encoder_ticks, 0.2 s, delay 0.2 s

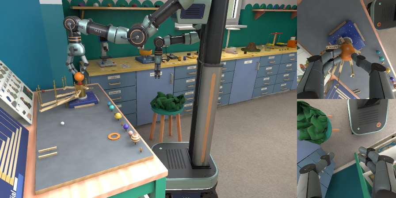R joints -46 4 130 1 -84 -80, 174 -255 46, 0 -3 -100, 13 99 -3, 60, tips 0 -39 146, 12 38 146, -12 38 146. L joints 42 -10 61 -7 -103 -9, 620 153 184, 1 0 -100, -97 24 -1, 23, tips 0 20 144, 12 -20 146, -12 -20 146. Torso joints 798. Base. Camera 291 1215 477, -3 -92 -39, -100 3 1
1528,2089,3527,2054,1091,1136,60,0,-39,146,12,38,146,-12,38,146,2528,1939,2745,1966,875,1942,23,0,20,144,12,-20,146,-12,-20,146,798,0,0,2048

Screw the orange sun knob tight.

1529,2088,3527,2054,1089,1135,60,0,-39,146,12,38,146,-12,38,146,2534,1943,2730,1972,877,1314,8,0,18,144,12,-18,145,-12,-17,145,797,0,0,2048
